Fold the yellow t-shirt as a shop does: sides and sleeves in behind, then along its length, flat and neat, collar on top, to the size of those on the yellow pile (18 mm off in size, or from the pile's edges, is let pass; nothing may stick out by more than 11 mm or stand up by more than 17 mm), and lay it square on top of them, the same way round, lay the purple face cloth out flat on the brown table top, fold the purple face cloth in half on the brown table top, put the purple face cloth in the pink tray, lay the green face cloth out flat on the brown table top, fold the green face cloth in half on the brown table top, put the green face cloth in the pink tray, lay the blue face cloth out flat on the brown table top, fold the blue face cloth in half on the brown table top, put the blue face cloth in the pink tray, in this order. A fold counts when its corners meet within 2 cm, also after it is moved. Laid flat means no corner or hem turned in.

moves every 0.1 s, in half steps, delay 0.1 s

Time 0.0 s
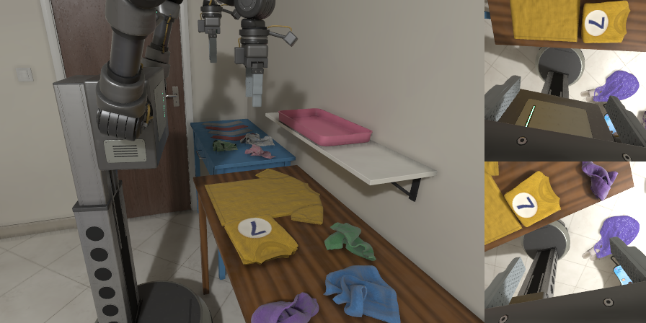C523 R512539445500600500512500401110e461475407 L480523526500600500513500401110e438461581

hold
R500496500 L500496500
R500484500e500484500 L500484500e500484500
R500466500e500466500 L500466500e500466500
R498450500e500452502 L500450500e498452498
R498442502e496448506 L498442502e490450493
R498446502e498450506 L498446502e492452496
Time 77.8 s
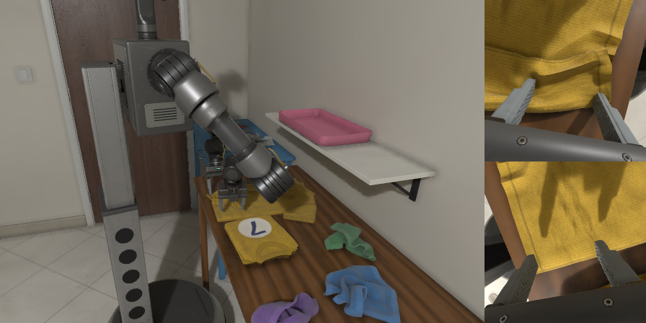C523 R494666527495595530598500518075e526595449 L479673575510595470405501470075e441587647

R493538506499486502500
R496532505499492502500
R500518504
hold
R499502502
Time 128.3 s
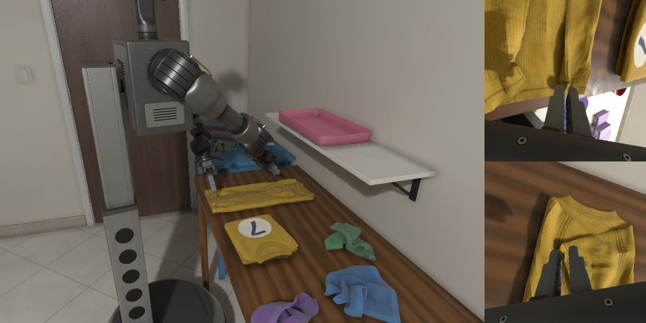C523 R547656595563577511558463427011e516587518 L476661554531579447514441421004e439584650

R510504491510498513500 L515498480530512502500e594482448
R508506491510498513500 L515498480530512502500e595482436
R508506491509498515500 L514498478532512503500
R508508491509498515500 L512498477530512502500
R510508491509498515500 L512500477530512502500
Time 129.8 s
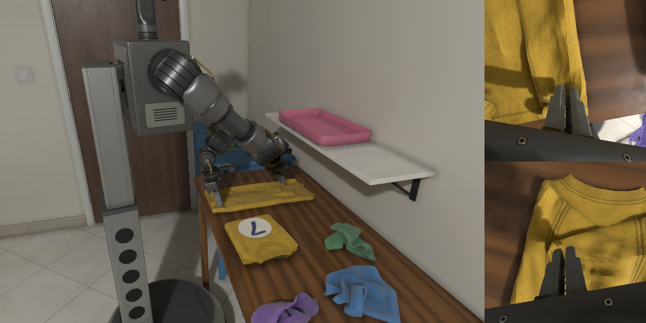C523 R553665589534589532568500426004e524591502 L483669540524597497492499400004e478583601

hold
hold
R499500502 L498500504502500501500
R498500506 L499500508
R496502509 L496502514
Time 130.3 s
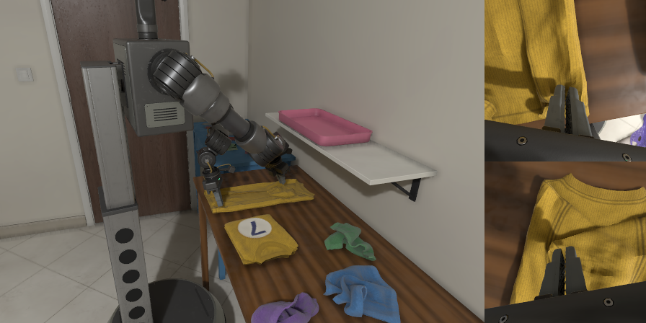C523 R553665589534589531568500426004e524591502 L483669541524597498492500400004e478583601

R495504511 L494502519
R495506513501500498500 L493504521
R496508514 L493504521
R496510514 L494506519
R495510513 L494506519
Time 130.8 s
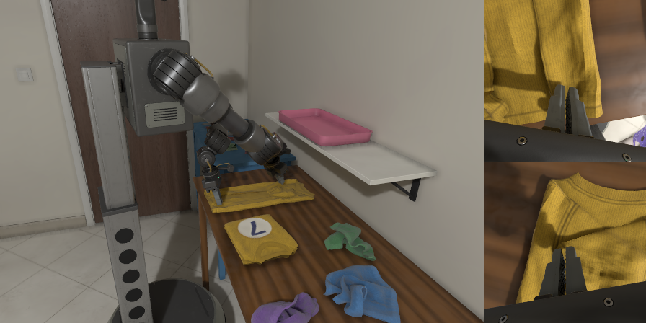C523 R552667592535588532568500426004e522590505 L481670545524597498492500400004e477583605

R495512511 L495510517
R496516509 L494512515e486510518
R497514507 L495510511e482516516
R497510507 L497508507e481518514
R498506504 L500504504e488510508
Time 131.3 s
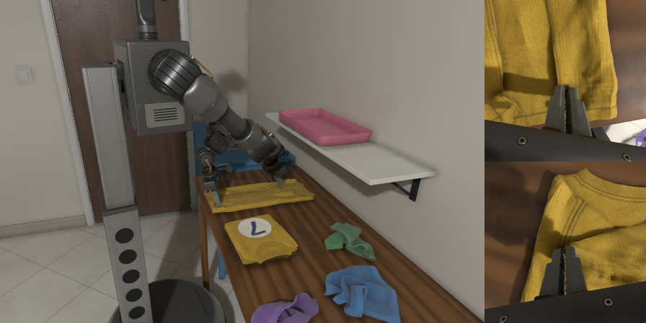C523 R551670595535588532568500426004e520590509 L480672549524597498492500400004e474585609

L499502502
hold
hold
R498486499 L497486503501500494500
R494472498 L496472505499500487500
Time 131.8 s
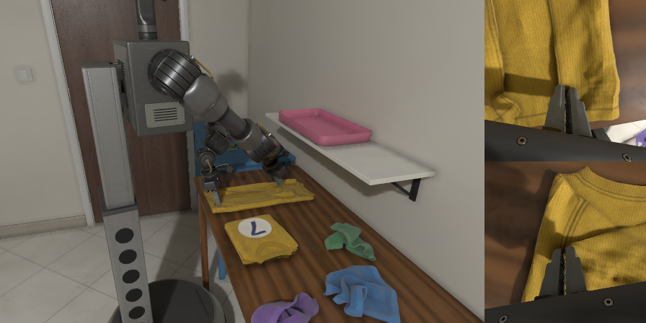C523 R551671595535588532568500426004e519590510 L480672549524597498492500400004e473586611

R493460497 L493462506499500482500
R491458496 L491460507500500480500
R493460497 L491462507499500482500e468534504
R493466495 L496474505497500486500e457542510
R496478498 L500488504e466528507
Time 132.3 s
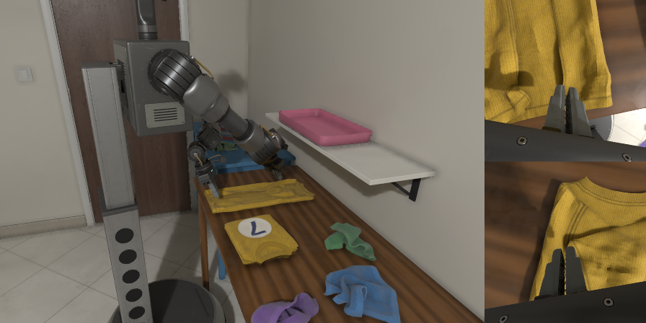C523 R549661594535588532568500426004e522590506 L478663551538592497492500400004e471588611

L501496503500500496500e491508501
Le498500499
hold
hold
R501500507
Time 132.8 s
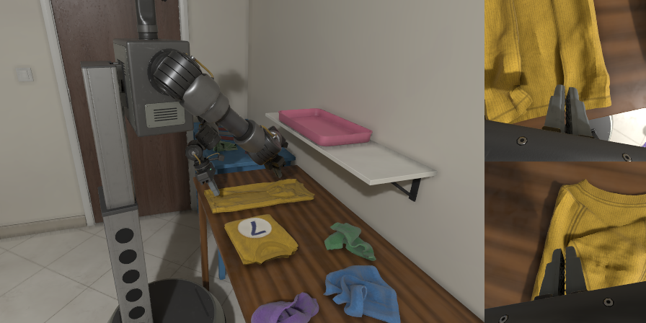C523 R549659594535588532568500426004e522590505 L479662551541591496492500400004e467592613

R506502516499498502500
R513504525
R517508531500498500500
R520512535500496500500
R519518532500494500500
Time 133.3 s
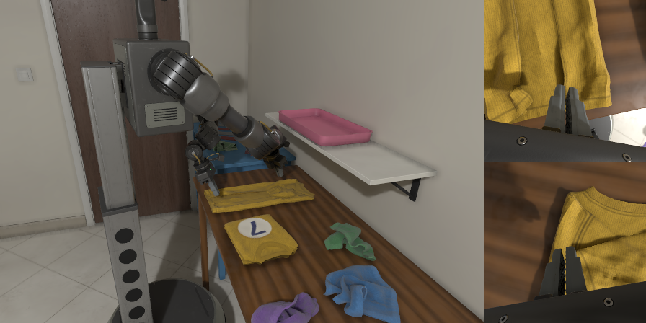C523 R552661599534588532569500427004e521588511 L478662551541591496492500400004e467592613

R516524524
R513530516502496501500
R508536508
R506538502500498500500
R502532501
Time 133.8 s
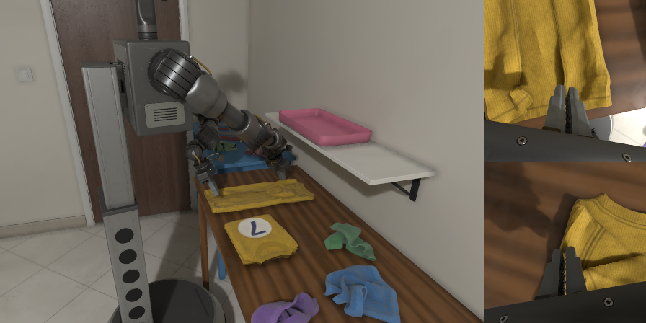C523 R555668604532589534571501430004e517583521 L478662551541591496492500400004e467592613

R502524501 L500500500
R500514500
hold
hold
hold
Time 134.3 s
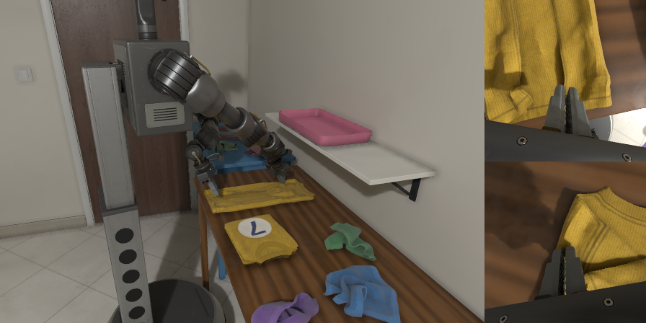C523 R555672604532589533571500430004e512582527 L478662551541591496492500400004e467592613

R498484499
R496468498e534504467
R492454492501502498500
R489450485501504498500
R482456471501506498500
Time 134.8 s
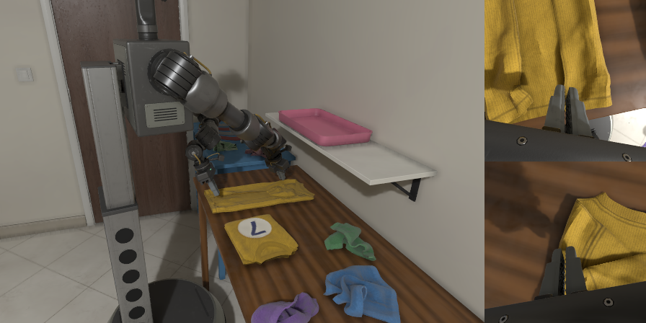C523 R554666603533588533571500429004e517583521 L478662551541591496492500400004e467592613

R478468460500506500500
R475480457500504500500
R481488464500504500500
R488496477
hold
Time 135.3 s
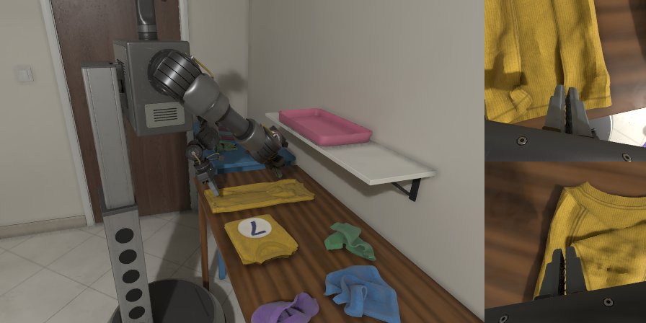C523 R549659594535588532568500426004e523589506 L478662551541591496492500400004e467592613

hold
hold
hold
R495496491500498500532 L499498502500502500532
R491490481500496500500 L498496506502506501500
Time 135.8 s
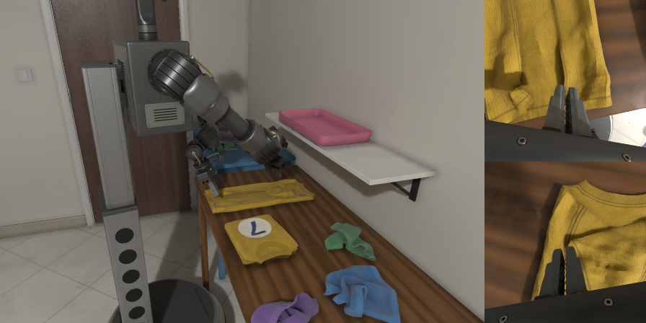C523 R549659594535588532568500426004e523590505 L478662551541591496492500400004e467592613

R484486465497492501500 L495496513502510501500
R478480454497490501500e515512450 L494492515499514502500
R470476442497486501500e515514439 L491490520499518502500
R465474435499484502500 L490488524499522502500
R461472429499482502500 L489488526502526501500
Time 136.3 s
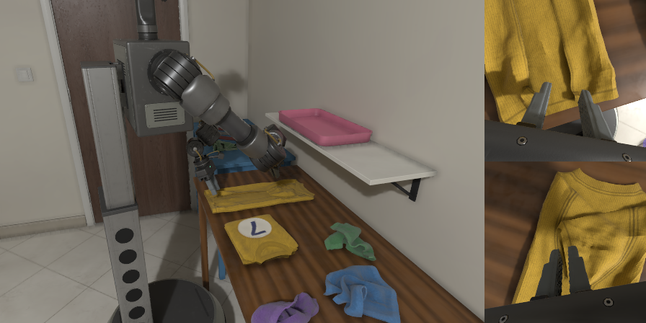C523 R544655584532589534574499432017e525593495 L477661555539592492481500402036e466589620

R456474425499482502500 L488488528501526503500
R451478425497482501500 L488488528501528503500e479466565
R449482426497480503500e501510446 L488490529499528502500e472466566
R445484429497478503500e515494450 L487492531499530502500
R439488433497478503500e528478453 L487494531499530502500
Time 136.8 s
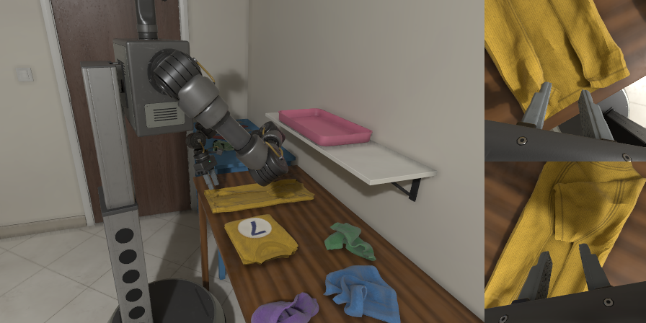C523 R532649565525589538584500445036e525597479 L474658562535593485459500409036e461581636

R435494438495476502500e536468461 L488496529501530503500
R435500442495472502500e537462468 L488498529502528501500
R435502444492470503500e539462475 L488498529502528501500
R434504446492468503500e536460483 L489498530503528503500
R433506448492468503500e531462487 L488500529503528503500
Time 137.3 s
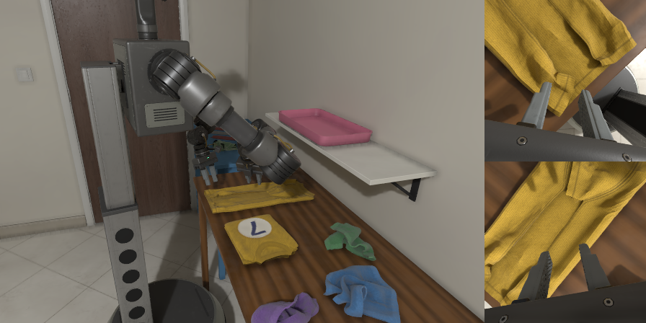C523 R517647550516591539594499465036e533591469 L471657570529593478438501422036e453575649

R432510450492468503500e527466492 L488500529503526503500
R432512451490468502500e520476500 L488500529503526503500
R428514454490468502500e514482508 L488500528501526503500
R427516456493470501500e503496508 L488500528501526503500
R430518460493470501500 L488500528504526502500
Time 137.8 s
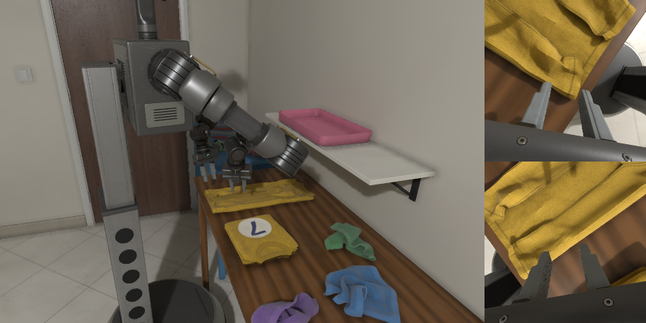C523 R500650538504594535600498492036e539584468 L468657577521594474421500438036e449569655

R436520466493474501500 L492500525504524502500
R446518475495478502500 L491500520501518503500
R456516481497482503500 L495500517501514503500
R471510488497488501500 L495500511502510501500
R483506493497494501500 L498500506
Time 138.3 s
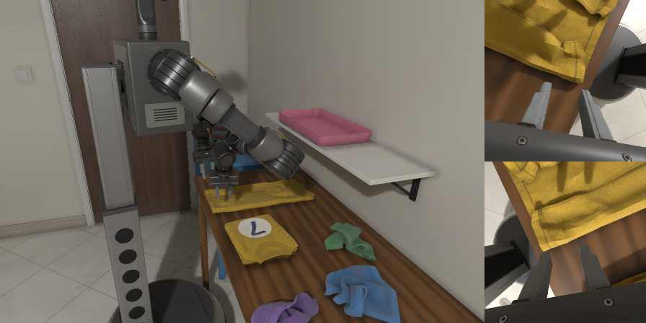C523 R486654531497595531599500512036e536588469 L466657582515595473412500452036e446565659

hold
hold
hold
R494504504501498498500 L497502492500502500500
R486508507502496496500 L495504485501506498500
R476514510500492496500 L493508475502508496500
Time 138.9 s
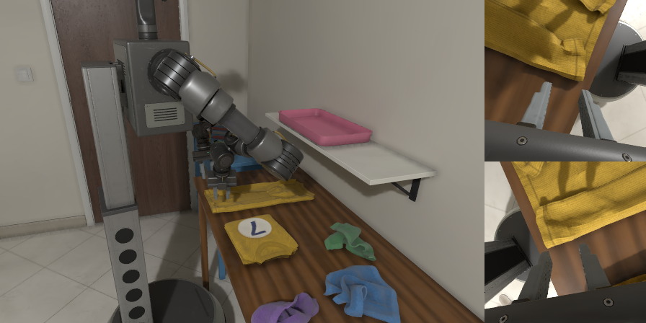C523 R484655531496595530599500514036e535589470 L466657582514595473411500454036e446565659

R471518512501490494500 L491512470502510494500
R470524514501488492500 L492518468505512493500
R472528514501486492500 L494522469505514493500
R479532515499486491500 L496526472505514493500
R483534515499486491500 L500528474503514493500
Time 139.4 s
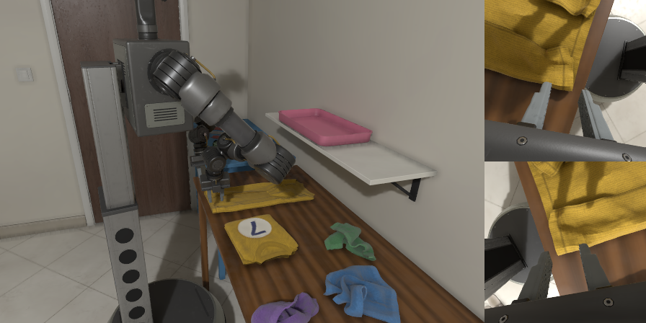C523 R478660534499595531597494522036e530594475 L464661575516595474407505462036e449571654

R489536515501490494500 L504532480503510493500
R494536515502494496500 L504534484502506494500
R498530510 L504530491e502516486
R499522506 L505522493500502500500e502510490
R501512503 L505512498e502504496
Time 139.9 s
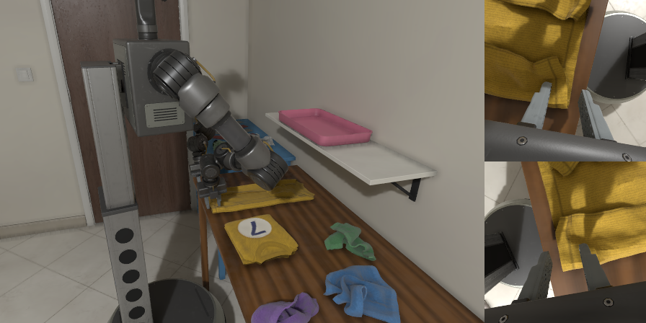C523 R475669538501595531595489530036e525599474 L464669571518595475405510470036e449578649

hold
hold
hold
hold
R503504503 L503504499
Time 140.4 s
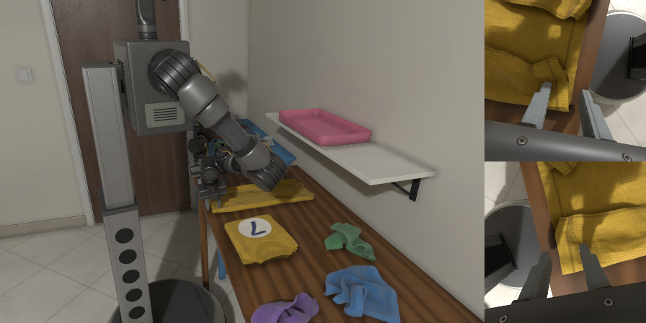C523 R475670538501595531595489530036e525599473 L465670570518595475405510470036e449579649

R506508507 L504508500
R506510507500498500500 L505510498500498500500
R507508505 L505510498
hold
R502502501
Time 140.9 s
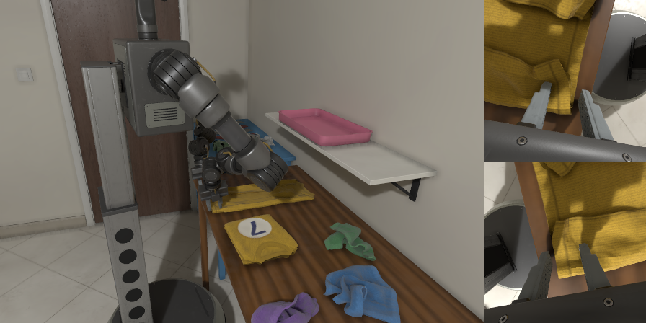C523 R477672539501595531595489530036e525599473 L466673570518595475405510470036e449580648

hold
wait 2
R500502500 L500502500
R499506502 L501506498
R499508502 L501508498
R499508502 L502508496
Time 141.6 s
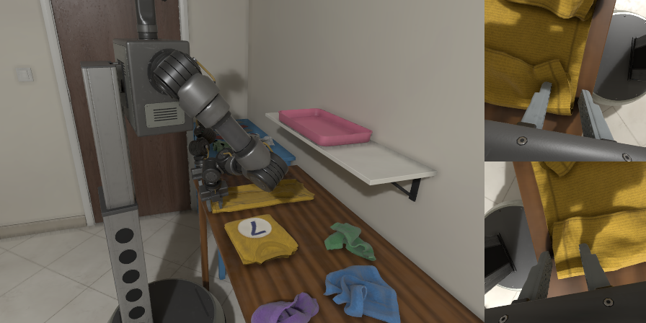C523 R477673540501595531595489530036e525599473 L466673570518595475405510469036e449580647

R501506503 L501506498
R501506503 L501506498
hold
R501504503 L501504498
hold
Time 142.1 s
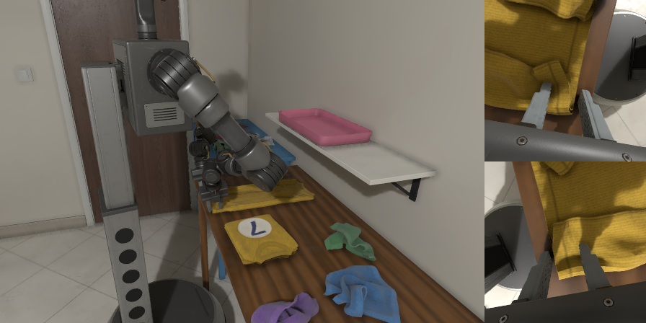C523 R477674540500595531595490531036e525599473 L466674570518595475405510470036e449581647

R500502500
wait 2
R502502501500500500497 L503504499498500499497
R504502502
L506502501501500498497
R506502502500500500497 L508502501
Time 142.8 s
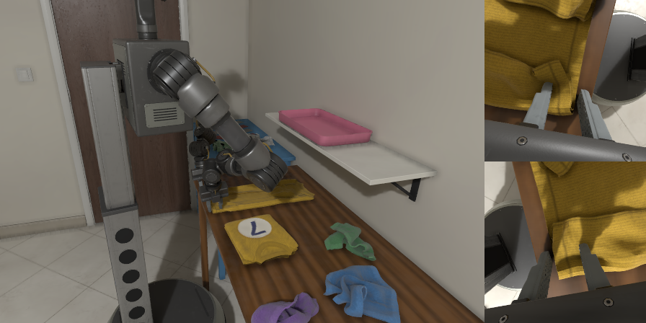C523 R477674540500595531595490531034e525599473 L466674570518595475405510470033e449581647

R507502503 L508502501500500500497
R507502503500502500497 L508504501
R507502503 L506502502500500500497
R506502502500500500497 L507502503
R506502502 L506504502500500500497
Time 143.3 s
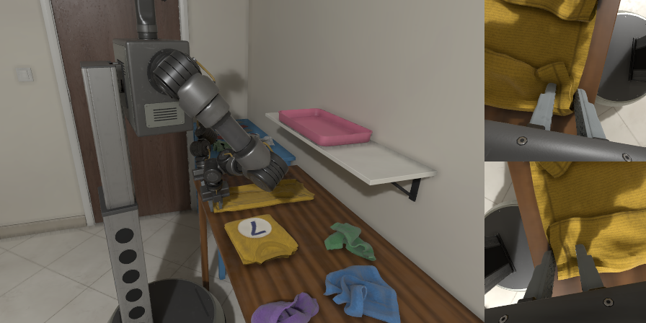C523 R478674540500595531595490530028e525599473 L468674570518595475405510470025e450580647

R504504502500500500497
L502504501500500500497
R500504500500500500497
L500504500500500500497
R500504500500500500497
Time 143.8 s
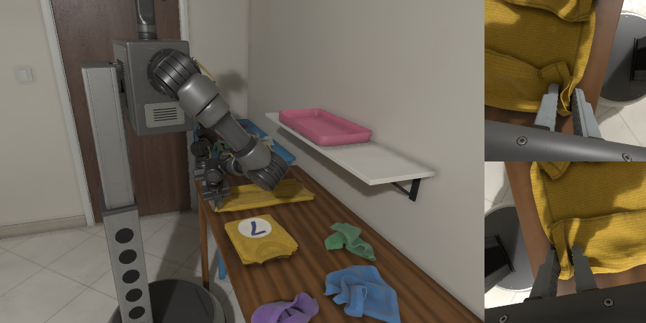C523 R479674541501595531595489530019e525598472 L468674570519595475405511470019e450580647

L498506499500500500497
R498506499499500502497
L497504501499500502497
R498504499499500502497
L497504501499500502497
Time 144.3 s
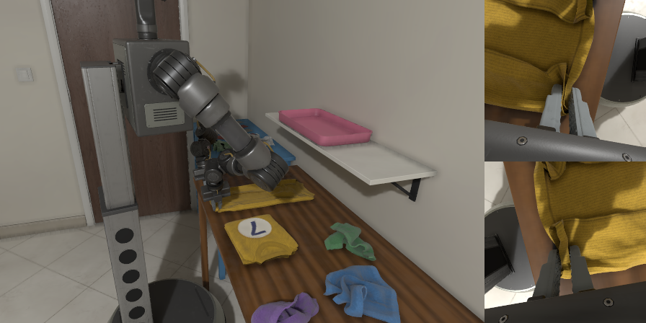C523 R479674541501595531595489530014e525598472 L469674570519595475405511470011e450580647

hold
hold
hold
R498506499500498500497
R498506499500498500508
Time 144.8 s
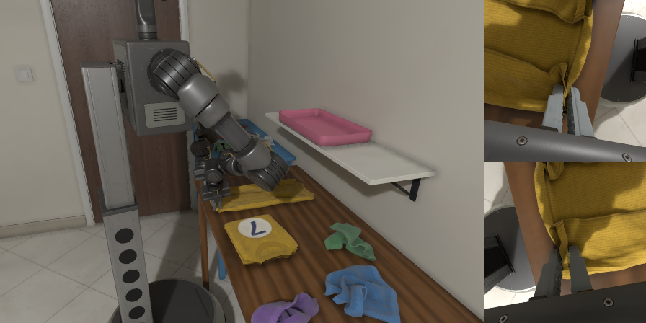C523 R479674541501595531595489530010e525598472 L469674570519595475405511470008e449580647

R498506499499500502496 L498506499499500502497
hold
hold
L497506501502500501500
R500504500500500500497 L497504501
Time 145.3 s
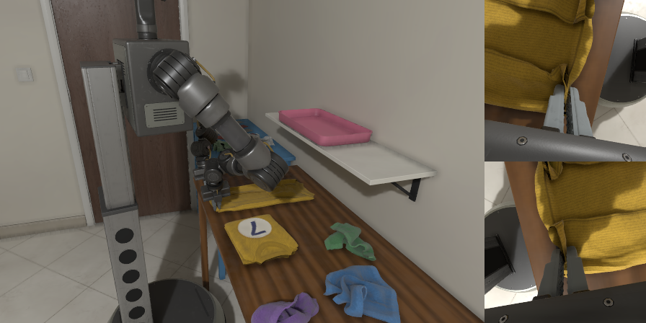C523 R479674541501595531595489530007e525598472 L469674570519595475405511469006e450580647

R498500499 L497500503500500500497
R497492501 L494492504
R494484504 L492482503
R491474505 L492474503
R490470502499500497500 L493470501
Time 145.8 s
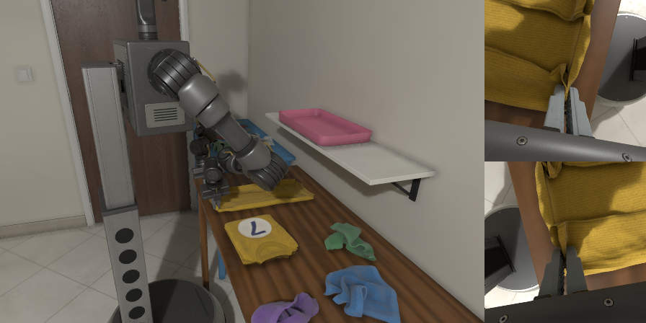C523 R478671541501595531595489530006e525599473 L468671571519595475405511469005e449580648

R491470501 L493470501503502499500
R493470501499498497500 L493470501
R496472500501498498500 L493472501501500498500
R496476500502500496500e504490536 L496476500501500498500
R496480500e508486538 L496480500501500498500
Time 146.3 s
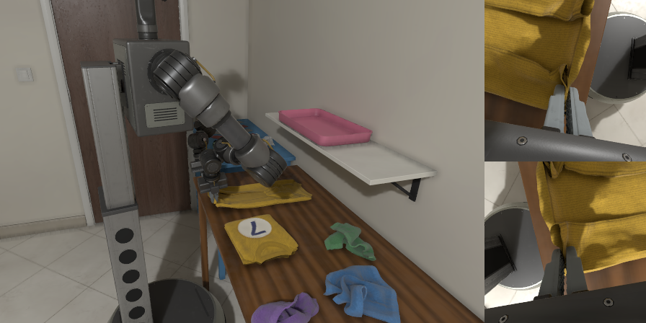C523 R476664541502595532594487531006e525598479 L466664571520595476405513470005e450576650

L498488499
R500496500
hold
hold
hold
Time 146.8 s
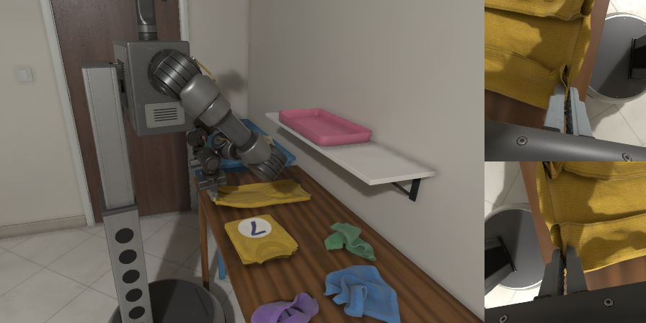C523 R476662541504595532594486530006e526596484 L466662571521595476405513470005e451575650

hold
hold
L498500499
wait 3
B497500500
B487500500
B472500500
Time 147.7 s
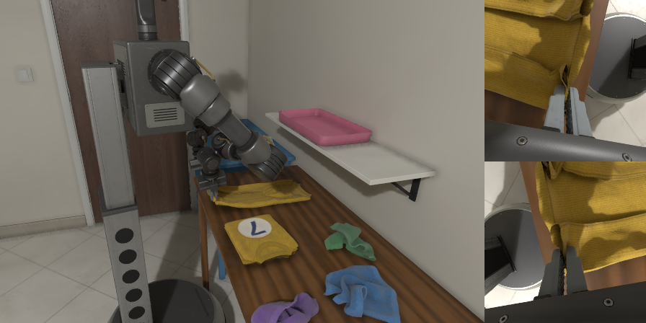C523 R476662541503595532594486530006e525596484 L465662571521595476405513470005e450575650

B457500499
L489496495 B448500498
B442500498
B442500498
B446500498
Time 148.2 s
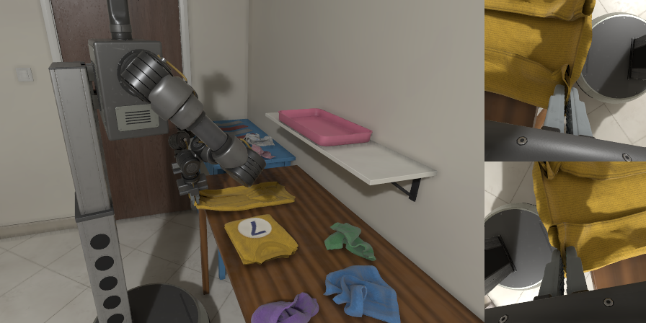C523 R455662531504595532594486530006e505596474 L444662560521595476406513470005e430575640

B455500499
B469500499
B485500500
hold
hold
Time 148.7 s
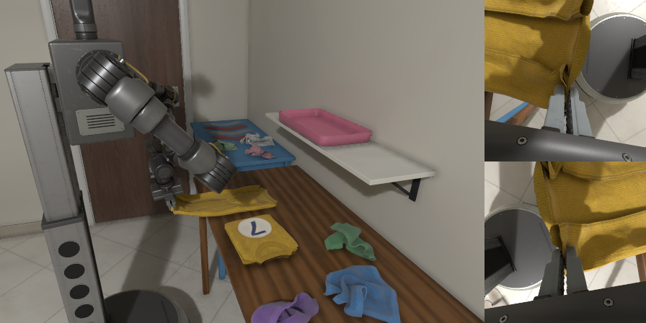C523 R436662521504595532594486530006e487596464 L426662551521595476405514471005e413575631

hold
hold
hold
hold
hold
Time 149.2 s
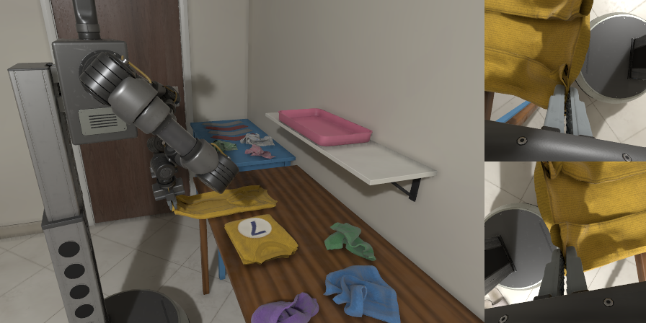C523 R437662522504595532594486530006e487596464 L427662551521595476405513470005e413575631

hold
hold
hold
hold
hold
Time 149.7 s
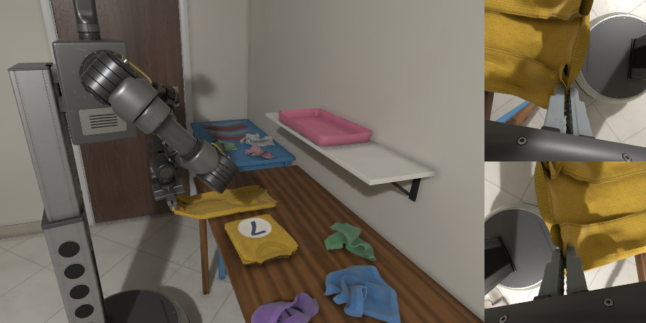C523 R437662522504595532594486530006e487596464 L427662551521595476405513470005e412575631

hold
hold
hold
R502494501e507492509 L502494501
R504486502e515480521 L504486502
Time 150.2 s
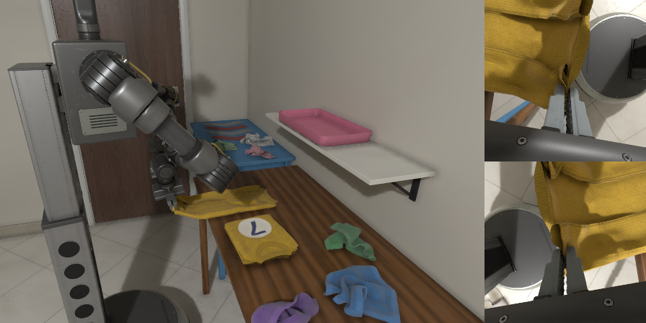C523 R437662522504595532594486530006e487596464 L427662551521595476405513470005e412575631

R510476502499500502500e525464534 L510476502499500502500
R514470504e532452542 L516470503
R520464504498500504500e540440545 L522464505498500504500
R524460506498500504500e541434541 L524460506
R527460507498500504500e542430533 L527460507498500504500
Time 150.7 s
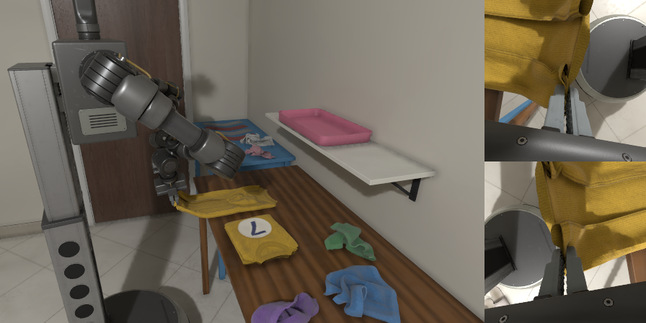C523 R440656522503595532595487530006e494587472 L430656552520595475405512470005e417570631

R530462506498500504500e541428522 L532460507500500504500
R534464508498500506500e539430510 L536464507500500504500
R536466507498500506500e535442493 L536468507498500506500
R540470508498500506500 L538470507498500506500
R541472511498500506500 L542472509498500506500
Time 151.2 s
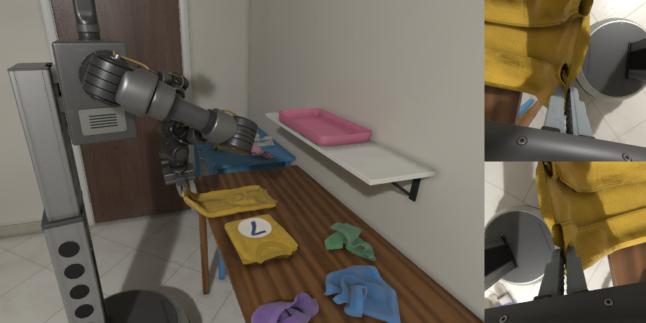C523 R448647524499595530595491530006e503571476 L438647554517595475405509470005e425558631

R543476512 L544476510
R544478510500500504500 L544478510498500504500
R544480508500500504500 L544480510498500504500
R546482509500500506500 L544482510498500506500
R544484510 L546484509
